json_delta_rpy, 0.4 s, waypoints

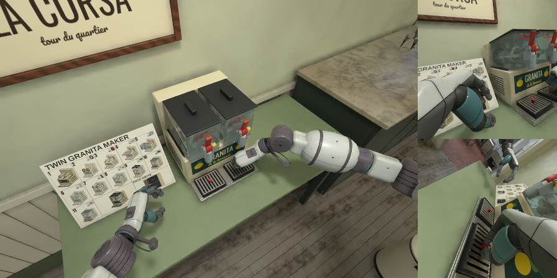R 735 -182 56, 39 -4 -92, 19 98 4, 3, tips 21 41 154, 24 72 156, 9 56 79. L 707 210 138, 25 -53 -81, -91 16 -38, 36, tips 22 -29 154, 34 -86 154, 9 -86 155. Base. Camera 323 198 869, 58 -31 -75, -50 -87 -2

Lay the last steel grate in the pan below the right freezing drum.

{"right": {"position": {"x": 0.0, "y": 0.0, "z": 0.3}, "grip": 0.12, "thumb": {"thumb_x": 0.9, "thumb_y": -8.1, "thumb_z": -0.6}, "index": {"index_x": -1.5, "index_y": 10.6, "index_z": -0.9}, "middle": {"middle_x": 0.0, "middle_y": -0.5, "middle_z": 4.0}}, "left": {"position": {"x": -0.1, "y": 0.1, "z": -0.2}, "thumb": {"thumb_x": -0.1, "thumb_y": 0.6, "thumb_z": 0.1}, "middle": {"middle_x": 0.0, "middle_y": 0.3, "middle_z": 0.0}}, "base": {"forward": 0.1, "left": 0.1, "turn_left": 0.0}}
